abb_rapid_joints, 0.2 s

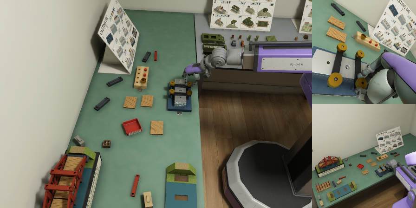R joints 13 76 26 -10 -41 19, 635 -141 79, 0 2 -100, 90 -43 -1, 17, tips 14 31 122, 25 63 123, 6 63 122, -8 28 65, -17 31 57. Torso joints 702. Base. Camera 757 807 975, 3 -66 -75, -100 -7 2
MoveAbsJ [13.0,76.2,26.1,-10.5,-40.8,18.5], vmax, fine, tool0;
g_MoveTo 16.8;
Set_thumb [14.2,31.4,121.7];
Set_index [24.9,63.2,123.0];
Set_middle [5.7,63.2,122.1];
Set_ring [-7.6,28.1,65.2];
Set_little [-16.8,30.8,56.9];
Set_torso [701.6];
Set_base [0.0,0.0,0.0];

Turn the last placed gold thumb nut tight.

MoveAbsJ [7.0,76.6,44.6,-32.4,-53.8,60.3], vmax, fine, tool0;
g_MoveTo 1.8;
Set_thumb [17.2,45.7,116.8];
Set_index [22.7,53.3,120.0];
Set_middle [5.9,57.4,119.8];
Set_ring [-7.7,28.2,63.6];
Set_little [-16.5,30.9,57.3];
Set_base [-0.2,0.0,0.0];
